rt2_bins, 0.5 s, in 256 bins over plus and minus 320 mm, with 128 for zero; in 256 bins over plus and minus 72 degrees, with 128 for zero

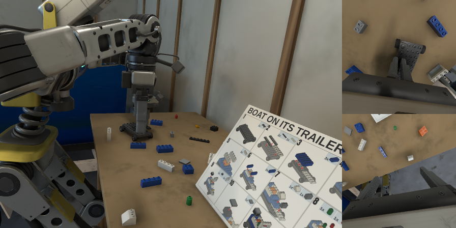R 290 -323 239, 0 0 -100, -1 -100 0, 110. L 354 165 69, 1 0 -100, -91 -42 0, 9. Base. Camera 243 -889 419, 21 94 -27, 98 -19 9

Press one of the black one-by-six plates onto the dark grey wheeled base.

0 128 128 128 128 128 128 0 127 127 127 128 128 127 255 128 128 128
